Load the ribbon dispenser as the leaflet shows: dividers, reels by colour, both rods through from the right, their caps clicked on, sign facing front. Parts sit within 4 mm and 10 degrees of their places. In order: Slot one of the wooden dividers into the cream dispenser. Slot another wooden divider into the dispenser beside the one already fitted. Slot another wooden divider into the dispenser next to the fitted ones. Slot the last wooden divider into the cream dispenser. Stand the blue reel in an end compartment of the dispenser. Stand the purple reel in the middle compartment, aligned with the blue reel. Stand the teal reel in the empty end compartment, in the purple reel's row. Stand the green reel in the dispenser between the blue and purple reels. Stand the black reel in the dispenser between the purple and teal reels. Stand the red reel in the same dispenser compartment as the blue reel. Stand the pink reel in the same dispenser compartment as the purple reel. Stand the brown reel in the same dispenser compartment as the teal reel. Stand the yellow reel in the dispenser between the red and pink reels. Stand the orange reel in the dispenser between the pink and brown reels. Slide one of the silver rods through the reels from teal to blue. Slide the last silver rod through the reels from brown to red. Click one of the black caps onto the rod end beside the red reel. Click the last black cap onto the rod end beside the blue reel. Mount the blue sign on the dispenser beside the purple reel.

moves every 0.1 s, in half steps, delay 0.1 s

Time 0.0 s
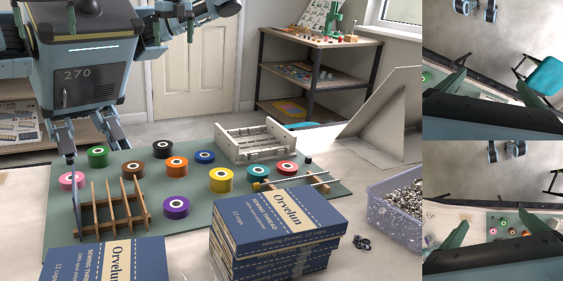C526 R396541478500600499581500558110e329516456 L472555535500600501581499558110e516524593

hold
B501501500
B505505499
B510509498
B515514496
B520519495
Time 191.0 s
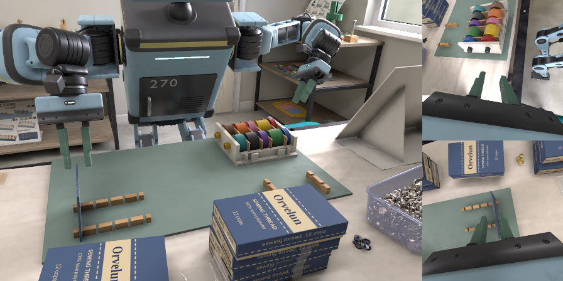C526 R441584386514590459407498464024e371555449 L572593508456574449469540586032e595549613

R499500496
hold
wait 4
R497500500
hold
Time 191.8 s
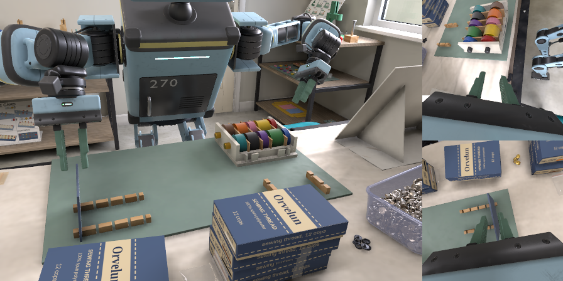C526 R440584385512590459406497466024e371555449 L572593508456574449469540586032e596549613

hold
hold
R500510500
R500522500
R499538499
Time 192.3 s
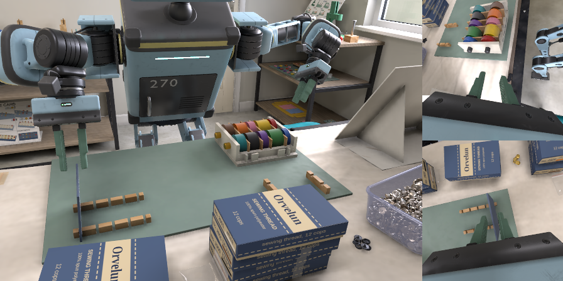C526 R440586385512590459406497466024e371556449 L572593508456574449469540586032e596549613

R499548496499500501500
R499542496
R499528499499500501476
R500514500
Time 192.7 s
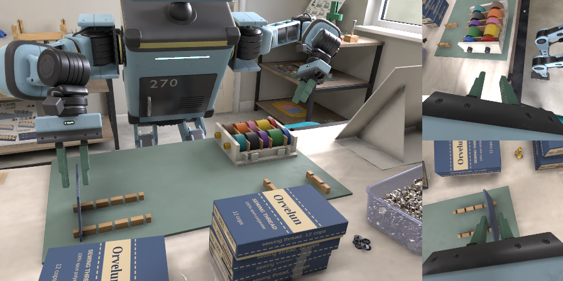C526 R440594384512590458406497466024e370559449 L572593508456574449469540586032e596549613

hold
hold
R500500500
hold
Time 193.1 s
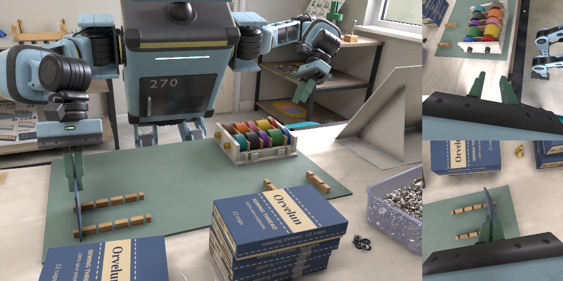C526 R440596384512590458406496466003e370560449 L572593508456574449469540586032e595549613

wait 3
R500488500
R501474501
R509460506500496500500
R520458511500492500500
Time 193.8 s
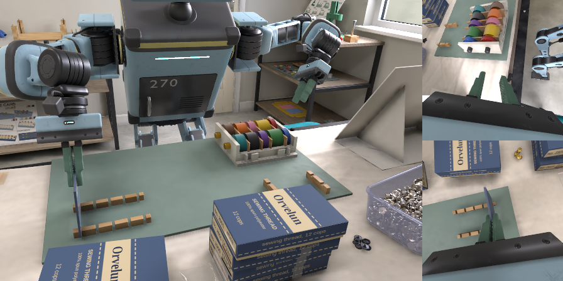C526 R440591385512590458406496465003e371558449 L572592508456574449469540586032e596549613

R540468523500484500500
R559484534501476499500e518490490
R575492544500468497500e518492490
R584492549500464497500
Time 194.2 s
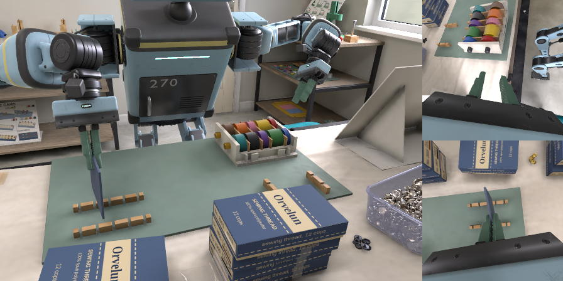C526 R452586392520590461414497449003e375556447 L572593508456574449469540586032e596549613

R586494552501462499500
R588492551501462499500
R588492551500462497500
R586492552500462497500
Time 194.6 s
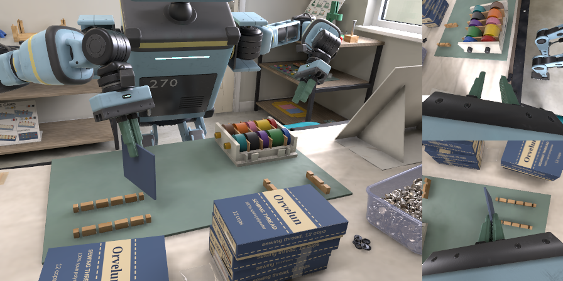C526 R471585403531590468432498427003e383556443 L572593508456574450469540586032e596549613

R586494552500462497500
R586492552500462497500
R586492552501462499500e554494486
R588492551501462499500e558492487
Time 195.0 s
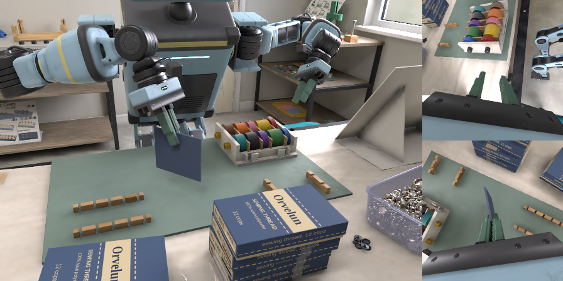C526 R489583415539589479455498411003e395556440 L572592508456574449469540586032e596549613

R588492551500462497500
R586494552500462497500
R585496553500462497500
R585498553501462499500
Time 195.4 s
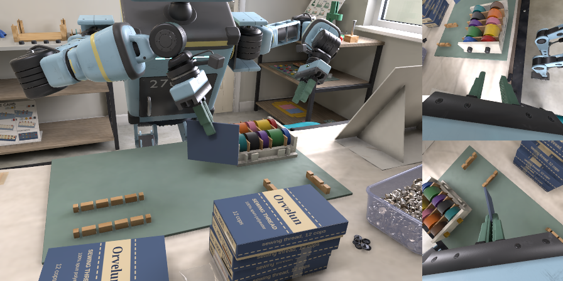C526 R506582425544589489479499402003e406555438 L572593508456574450469540586032e596549613

R584500555501464499500
R585500556500464497500
R584502558500462497500
R582502556500462497500
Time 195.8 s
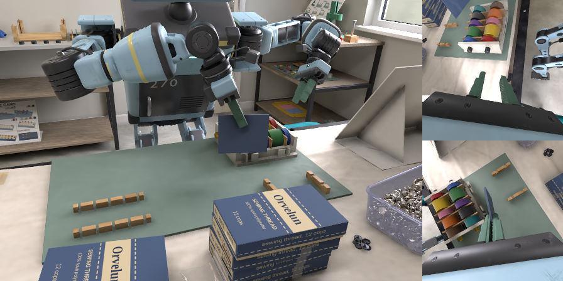C526 R526582439546589505511500401003e427556439 L572593508456574450469540586032e596549613

R575502552500466497500
R562504545500472497500
R541510532500482497500
R523518523501490499500
